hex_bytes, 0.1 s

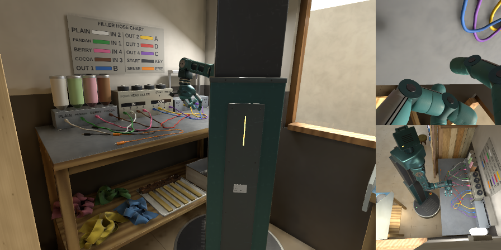R 39 214 1167, 40 86 32, 67 -51 53, 35, tips 0 29 106, 21 12 152, -20 12 153. Base. Camera 298, 0 25 97, 100 -1 0

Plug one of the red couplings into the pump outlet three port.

7F46CB7978517D185EC3B800800800800800800800800800800800800
